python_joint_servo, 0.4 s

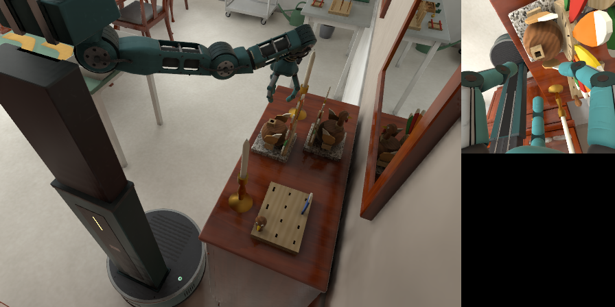R joints 53 70 37 33 -113 103, 443 -424 235, -23 1 -97, -75 -64 17, 66, tips 0 -42 153, 36 21 152, -36 21 153. Torso joints 775. Base. Camera -432 -580 899, 61 23 -76, 39 -92 3
arm.servo_j([0.917, 1.228, 0.649, 0.573, -1.974, 1.790])
arm.gripper.move(0.066)
arm.move_thumb(0.000, -0.042, 0.153)
arm.move_index(0.036, 0.021, 0.152)
arm.move_middle(-0.036, 0.021, 0.153)
torso.move(0.775)
base.move(0.000, 0.000, 0.000)

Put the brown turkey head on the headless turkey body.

arm.servo_j([1.199, 1.312, 0.522, 0.808, -1.982, 2.171])
arm.gripper.move(0.067)
arm.move_thumb(0.000, -0.043, 0.152)
arm.move_index(0.037, 0.021, 0.152)
arm.move_middle(-0.035, 0.021, 0.153)
